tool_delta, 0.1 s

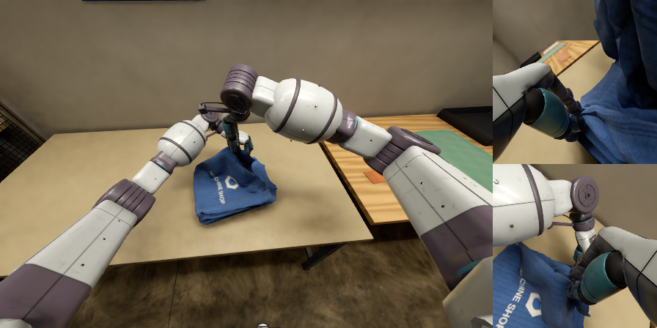R -50 417 468, 4 98 -20, -20 21 96, 0, tips 21 44 154, 30 63 155, 4 64 155. L -8 585 587, 26 96 -4, -95 26 15, 0, tips 23 -48 154, 32 -66 156, 5 -60 153. Base. Head -5 48. Camera 672, 0 74 67, 100 0 0

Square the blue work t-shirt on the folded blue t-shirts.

R500500500t504538483i498475488m503488494 L501495508500500499500t503466484i496525489m501508495 B500500500
